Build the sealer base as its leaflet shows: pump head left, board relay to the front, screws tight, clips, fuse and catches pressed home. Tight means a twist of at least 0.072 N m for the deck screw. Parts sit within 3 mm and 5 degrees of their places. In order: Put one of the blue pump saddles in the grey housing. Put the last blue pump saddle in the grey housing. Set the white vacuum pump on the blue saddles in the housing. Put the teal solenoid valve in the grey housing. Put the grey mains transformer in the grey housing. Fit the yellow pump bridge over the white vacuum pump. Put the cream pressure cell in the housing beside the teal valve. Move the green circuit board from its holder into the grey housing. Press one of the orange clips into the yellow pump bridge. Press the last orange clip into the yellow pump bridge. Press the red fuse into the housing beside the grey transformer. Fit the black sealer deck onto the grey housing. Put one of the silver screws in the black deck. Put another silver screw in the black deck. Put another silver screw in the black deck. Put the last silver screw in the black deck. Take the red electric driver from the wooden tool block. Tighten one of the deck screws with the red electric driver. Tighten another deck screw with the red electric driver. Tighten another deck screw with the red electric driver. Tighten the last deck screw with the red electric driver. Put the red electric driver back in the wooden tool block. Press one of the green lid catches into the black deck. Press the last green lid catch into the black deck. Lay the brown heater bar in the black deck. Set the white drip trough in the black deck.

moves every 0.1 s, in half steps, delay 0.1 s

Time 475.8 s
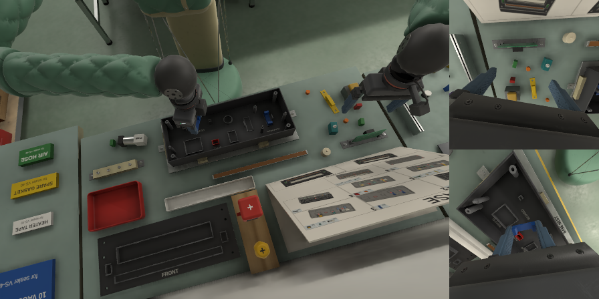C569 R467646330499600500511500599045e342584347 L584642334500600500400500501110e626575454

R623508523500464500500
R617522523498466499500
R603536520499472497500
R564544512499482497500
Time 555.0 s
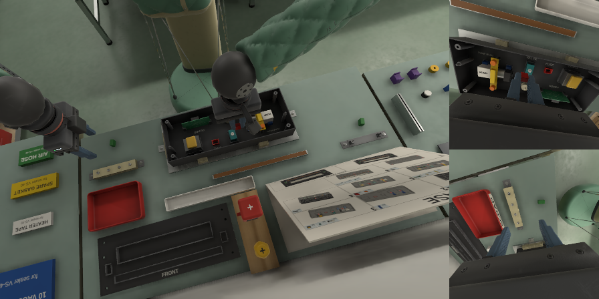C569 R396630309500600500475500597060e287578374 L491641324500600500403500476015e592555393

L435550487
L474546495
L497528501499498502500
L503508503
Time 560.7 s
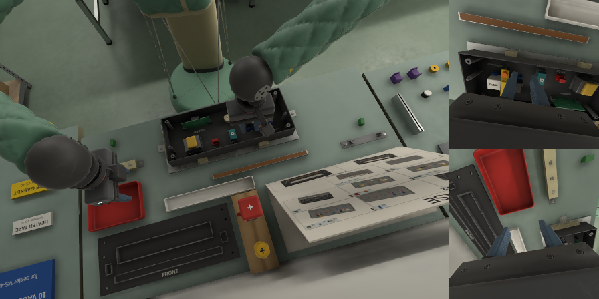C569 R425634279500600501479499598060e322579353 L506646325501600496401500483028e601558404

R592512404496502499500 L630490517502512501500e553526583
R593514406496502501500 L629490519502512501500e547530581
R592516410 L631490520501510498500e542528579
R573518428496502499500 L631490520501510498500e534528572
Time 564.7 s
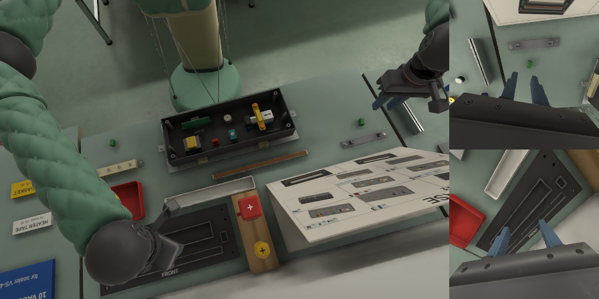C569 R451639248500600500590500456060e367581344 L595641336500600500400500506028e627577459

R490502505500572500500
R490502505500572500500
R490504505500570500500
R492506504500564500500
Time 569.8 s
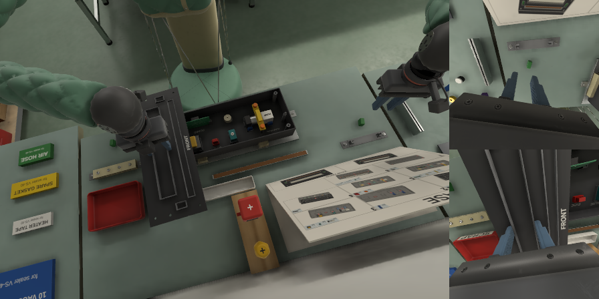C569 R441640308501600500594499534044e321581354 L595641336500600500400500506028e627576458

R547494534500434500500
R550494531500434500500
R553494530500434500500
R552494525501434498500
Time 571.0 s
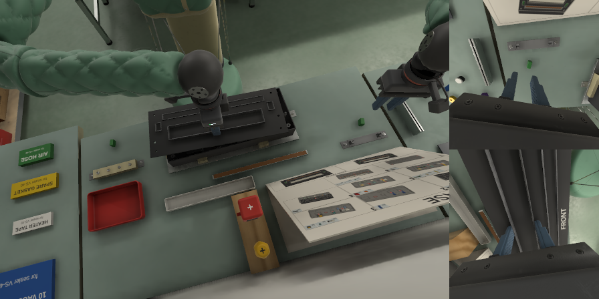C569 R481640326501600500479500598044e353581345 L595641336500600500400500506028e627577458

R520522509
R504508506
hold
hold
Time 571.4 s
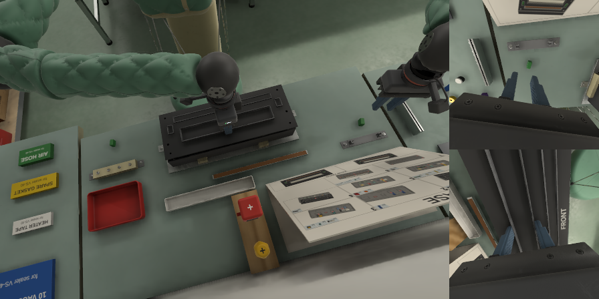C569 R486644328500600500476500597044e360584344 L595641336500600500400500506028e627577458

R499496502500498500500
R499496502
hold
R497498501
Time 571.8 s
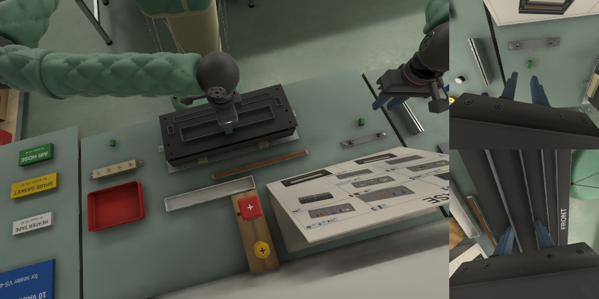C569 R486644328500600500475500597044e360584344 L595641336500600500400500506028e627577458

R497504501
R499508504500498500500
R499510504
R499510502
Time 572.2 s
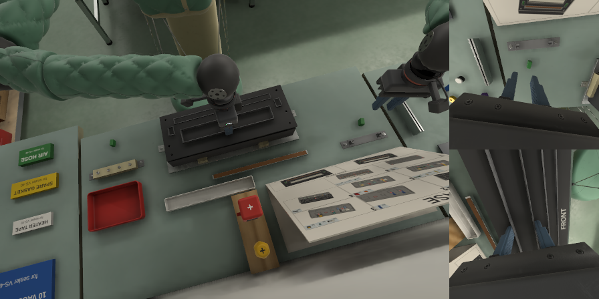C569 R486645328500600500474500597044e360585344 L595641336500600500400500506028e627577458

R497510501
R499510502
hold
hold
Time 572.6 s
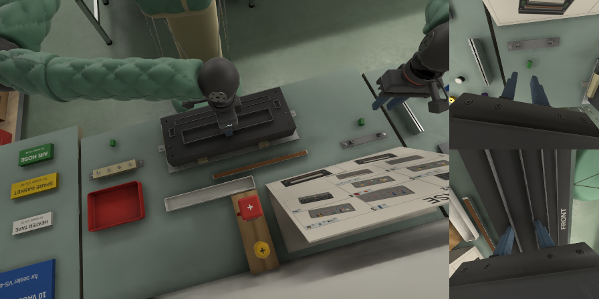C569 R486648328500600500475500597044e360586344 L595641336500600500400500506028e627577458

R499498502500500500512
hold
R497496501
hold
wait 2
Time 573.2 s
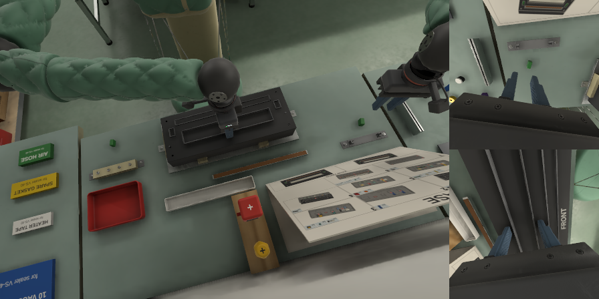C569 R486648328500600500475500597056e360586344 L595641336500600500400500506028e627577458

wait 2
R491482501498496499500
R476468496498490499500
R440470485500474500500
R403484473500456500500
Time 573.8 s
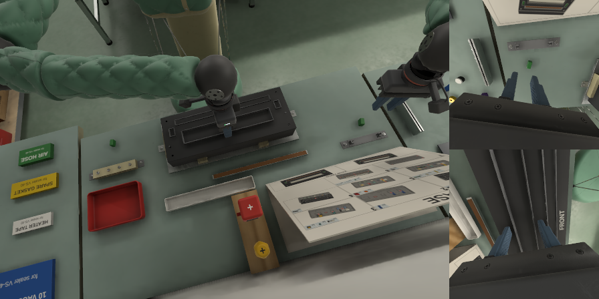C569 R484645327500600499471501596056e358584344 L595641336500600500400500506028e627577458

R383492464500442500500
R379496463500434500500e405500521
R383498466500430500500
R386500467500430500500
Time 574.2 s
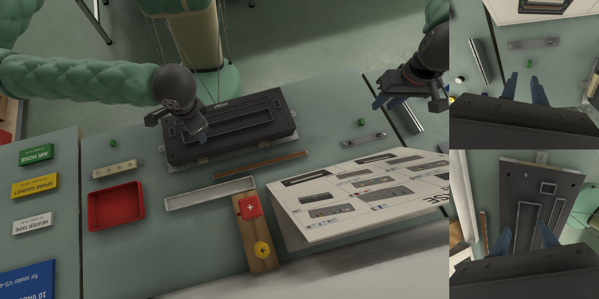C569 R462643320501600499437501577056e337583348 L594641336500600500400500506028e627576458

R388502468500428500500
R389500466499428502500
R385504465499428502500
R383508464500430500500
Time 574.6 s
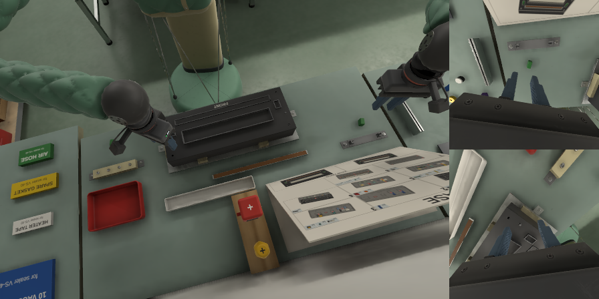C569 R438643313501600499406501535056e318584355 L595641336500600500400500506028e627576458

R381520465500434500500
R390532469499440502500e441514534
R421540478499456502500e467516520
R460538488500472500500e492520505
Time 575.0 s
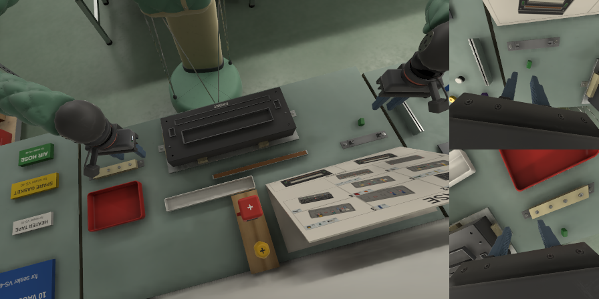C569 R414648305501600500401501487056e301586364 L595641336500600500400500506028e627576458

R484526496500486500500
hold
hold
hold
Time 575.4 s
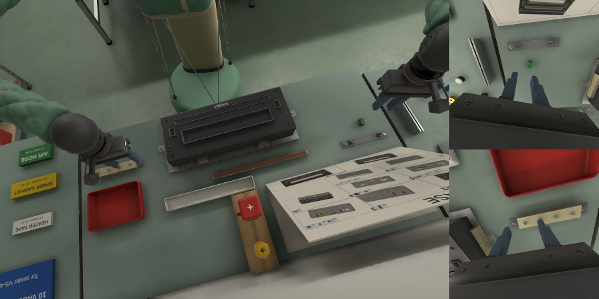C569 R408654303501600500403501475056e298588366 L595641336500600500400500506028e627578458

R495510502499500502469 Le497484484
R493522502
R493526502
R495526502
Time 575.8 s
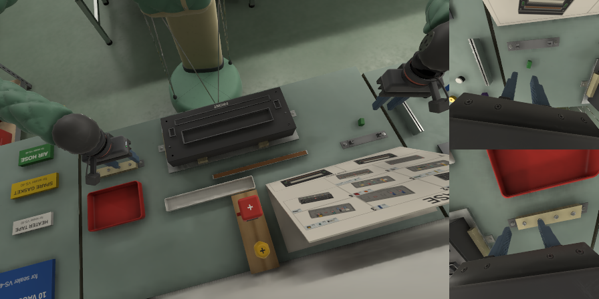C569 R408656303500600500403500475054e298588366 L595641336500600500400500507028e627576458

R497512501500502500500
R499502502
hold
hold
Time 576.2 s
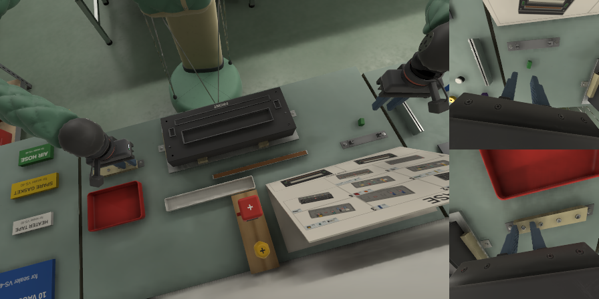C569 R407660303500600500403500475025e298590366 L595641336500600500400500506028e627576458

hold
hold
R499496502500500500476
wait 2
R497498501
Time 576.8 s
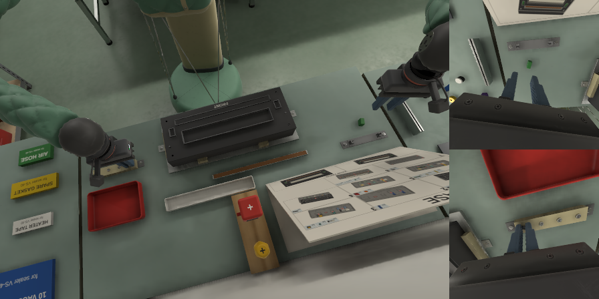C569 R408660304500600500403500475008e298590366 L595641336500600500400500506028e627576458

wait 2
R497486501
R499466502
R516442510
R544426525
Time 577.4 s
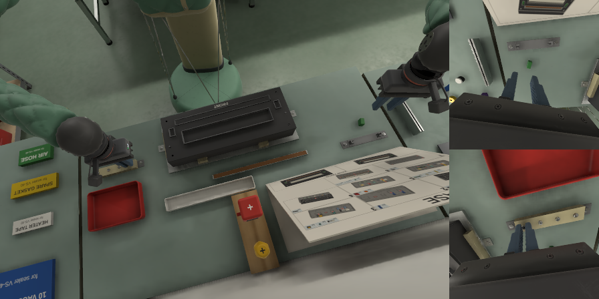C569 R408657303500600500403500475008e298588366 L595641336500600500400500506028e627576458

R577430539
R605448551
R618472556e585488454
R621484559e598492453
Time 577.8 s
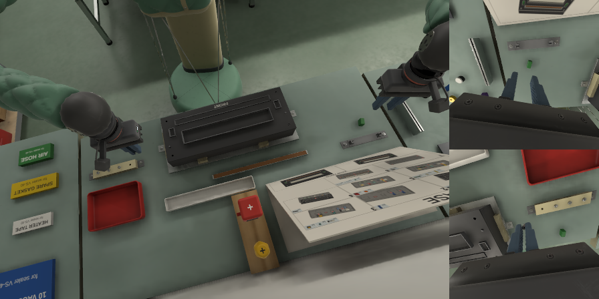C569 R423644311499600500403499475008e307583360 L595641336500600500400500506028e627576458

R625488560e599498455
R619492558e604506459
R621488559e607504462
R622492561501498498500e612506466
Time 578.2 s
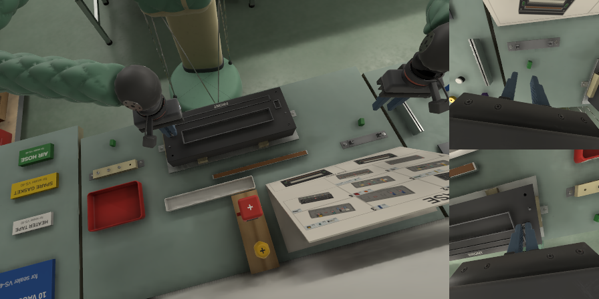C569 R449641322499600500403499476008e326581352 L595641336500600500400500507028e627576458

R623490559e619500471
R625492560 Le497494486
R623490559
R621488559
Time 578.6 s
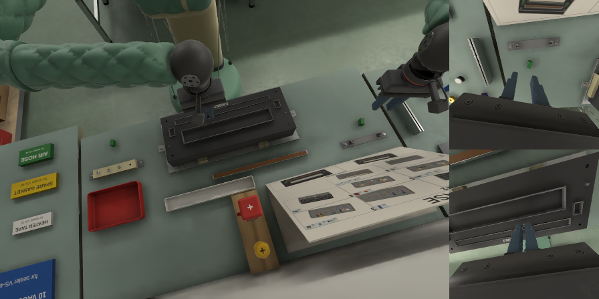C569 R473641333500600500403500475008e350580346 L595642336500600500400500506028e627577458

R622494561
R624492562
R619492558
R619496558
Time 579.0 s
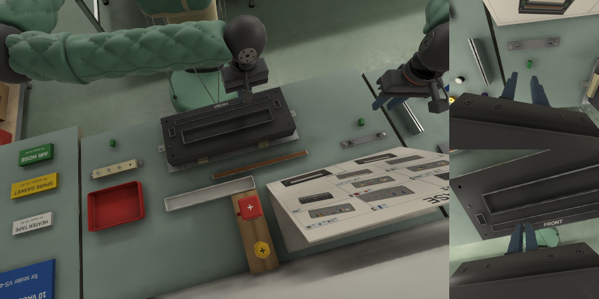C569 R503639347499600500403500475008e377579344 L595641336500600500400500506028e627576458

R596506547
R559520532
R527520514
hold
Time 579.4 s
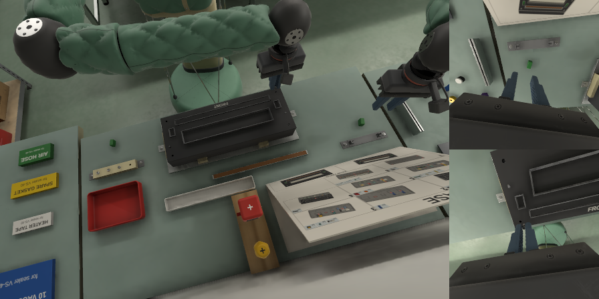C569 R523640357499600500403499475008e397580346 L595642336500600500400500506028e627576458

R499500502
hold
hold
R497504501
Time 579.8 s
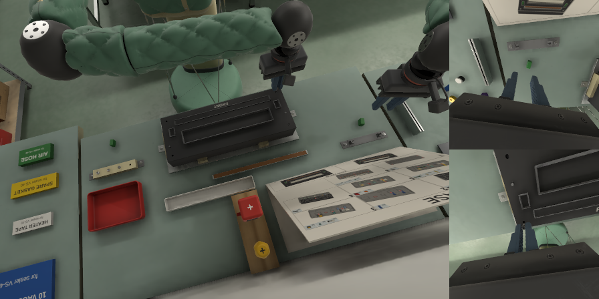C569 R525643357500600500403500475008e398581346 L595641336500600500400500506028e627576458

R498510499
hold
R498500499
hold
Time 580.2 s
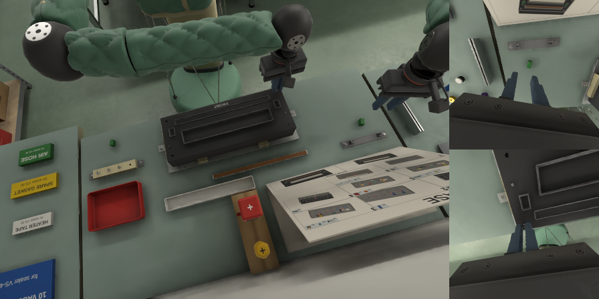C569 R525645357500600500403500475008e399582346 L595641336500600500400500506028e627576458

hold
hold
R497498501498502499500
R497500501
R497504503
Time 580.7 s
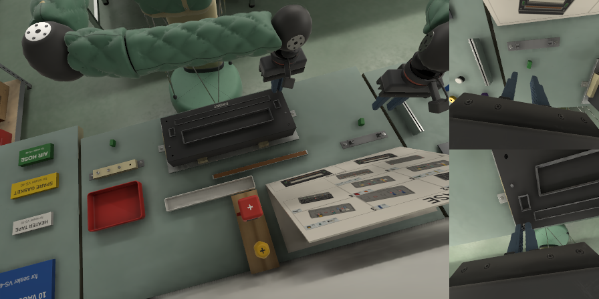C569 R525645357500600500403500475008e398582346 L595641336500600500400500506028e627576458

R497506503
R497506501
R499502502
hold
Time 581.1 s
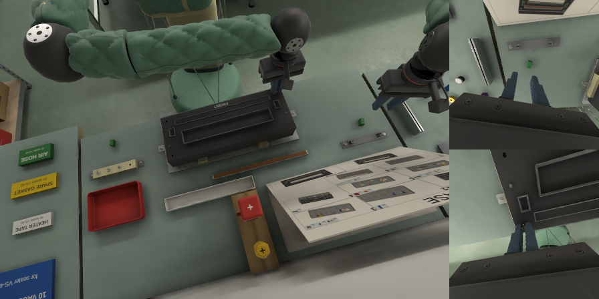C569 R524647357500600500403500475008e398583346 L595641336500600500400500506028e627576458

hold
R497496501500500500517
hold
R497496501498500499500
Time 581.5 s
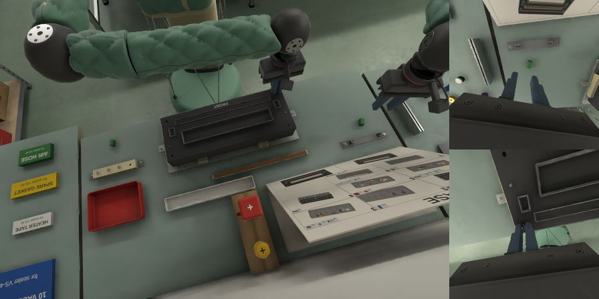C569 R525647357500600500403500475008e398583346 L595641336500600500400500506028e627576458

hold
hold
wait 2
R482482496
R461468486
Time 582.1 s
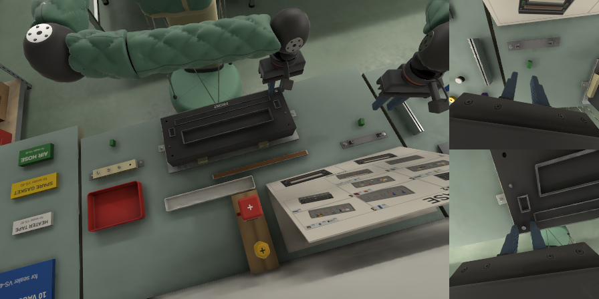C569 R524647357500600499403500475025e398583346 L595641336500600500400500506028e627576458

R422472470
R390488456
R376500449
R373502446
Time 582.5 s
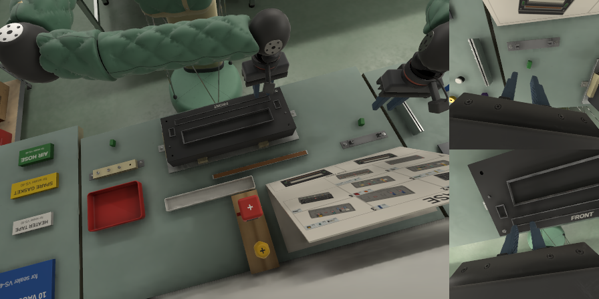C569 R510643351501600499403500475025e383581344 L595641336500600500400500507028e627576458

R373502445
R374502448501500503500
R372502447
R372502447
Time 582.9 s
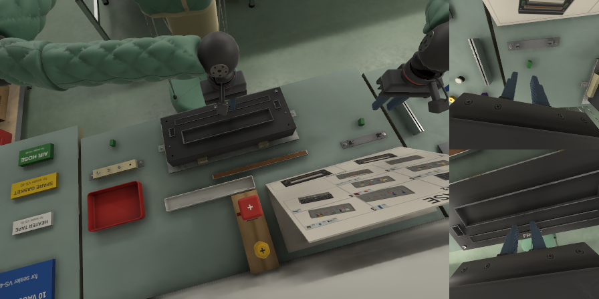C569 R483644339500600499403500475025e356581345 L595641336500600500400500506028e627576458

R374502448
R375502446
R371500445
R372500447e407500534
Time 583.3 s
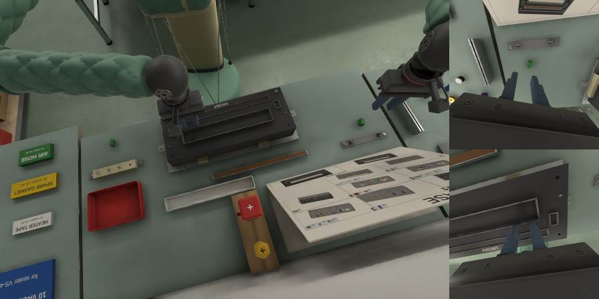C569 R456645327500600499403500475025e331582350 L595641336500600500400500506028e627576458

R373502445
R373502445
R376502449502500501500
R374504448
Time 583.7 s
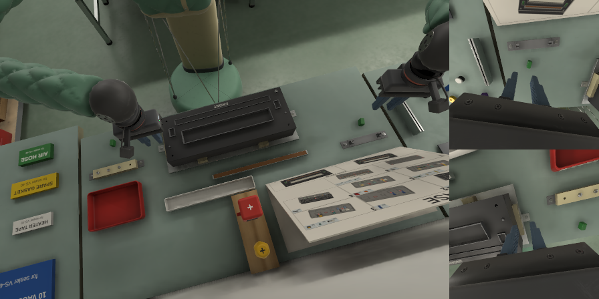C569 R429646315500600499403500475025e310582359 L595641336500600500400500506028e627576458

R379516448e440512536
R389530453e450516533
R424546468e472524520
R464552487e494528504
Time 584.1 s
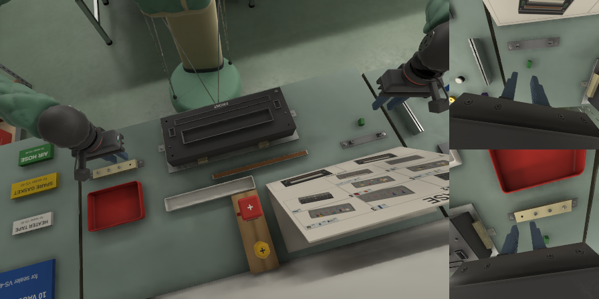C569 R406648305500600500403500475025e295584368 L595641336500600500400500506028e627575458

R491532497
R497510501
hold
hold
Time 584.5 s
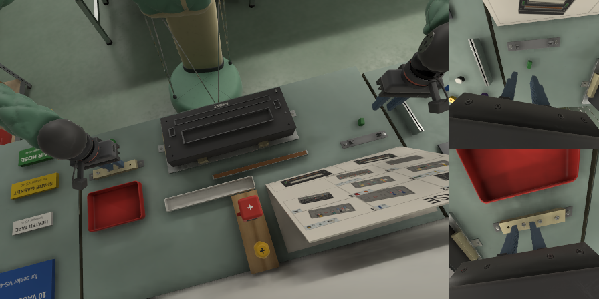C569 R399657302500600500403500475025e293588369 L595642336500600500400500506028e627576458

R498508499
R499518497
R500514500
R499504502498500499500
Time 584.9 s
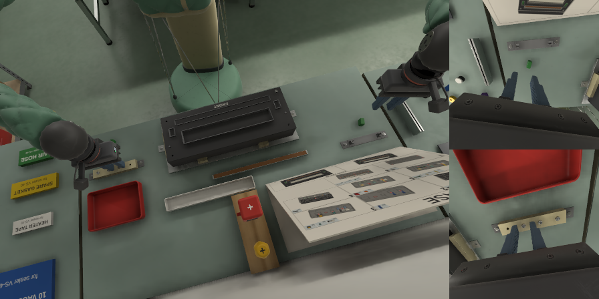C569 R399659301500600500403500475025e293589369 L595641336500600500400500506028e627576458

hold
hold
R497496501500500500475
hold
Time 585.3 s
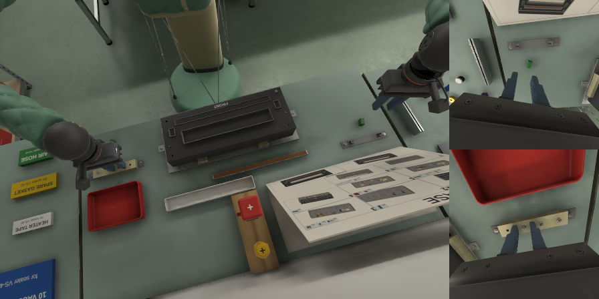C569 R399660301500600499403500475025e293589369 L595641336500600500400500506028e627576458

R499498502
hold
hold
hold
R497488501
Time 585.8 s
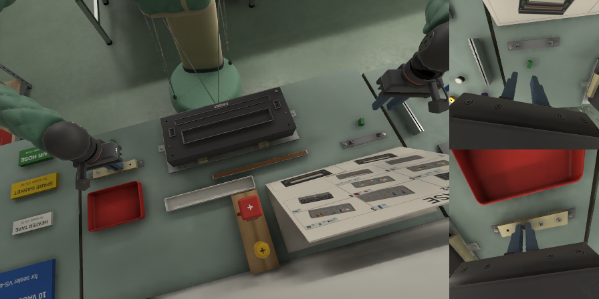C569 R399660301500600499403500475008e293589369 L595641336500600500400500506028e627576458

R497468501
R513446505
R543428511
R577428517
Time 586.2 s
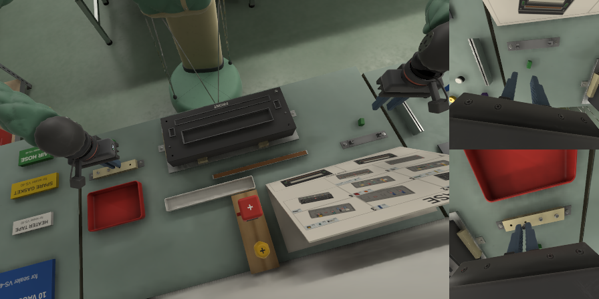C569 R400654301500600499403500475008e293587369 L595641336500600500400500506028e627576458

R604448523e575478453
R618470526e592488446
R624482528e600496447
R626490529e602502448 Le497496486
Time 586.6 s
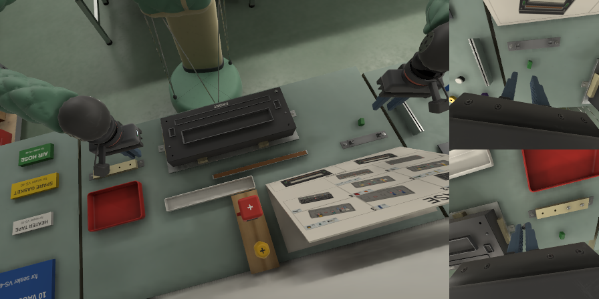C569 R424643306499600500403499475008e307581361 L595641336500600500400500506028e627576458

R626492529e606504453
R628486527e614496456
R626494529
R626490527
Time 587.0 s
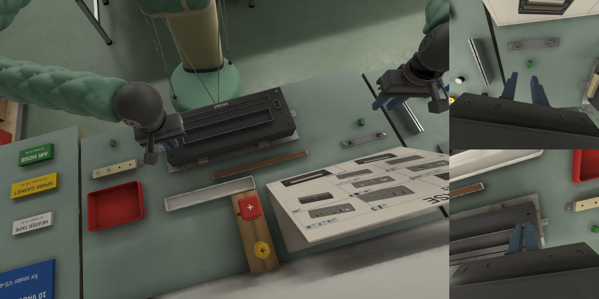C569 R451642312499600500403499475008e328580351 L595641336500600500400500506028e627576458

R626490529
R628492529501500498500
R628490529
R628490529
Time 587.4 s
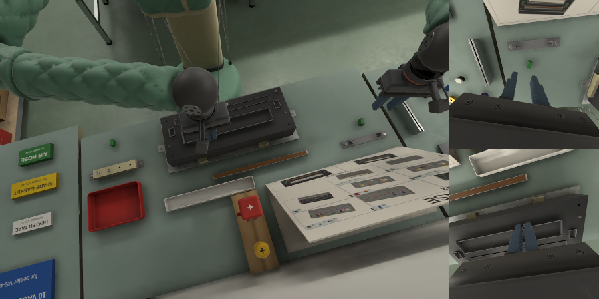C569 R476640316499600500403500475008e352580345 L595641336500600500400500506028e627576458

R624492528
R624492528
R622492527
R624494528
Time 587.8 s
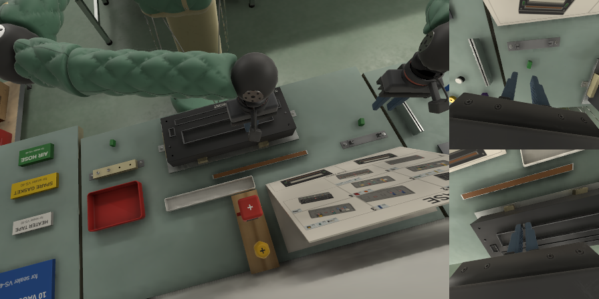C569 R506639323499600501403500475008e378580344 L595641336500600500400500506028e627576458

R624496528
R599506521
R561520514
R523520506
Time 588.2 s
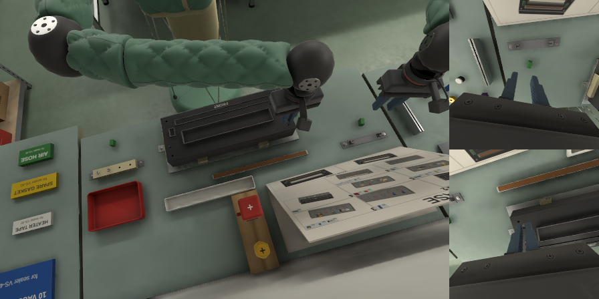C569 R530640328499600500403499475008e403580347 L595642336500600500400500506028e627576458

R503510503
hold
R497496501
hold
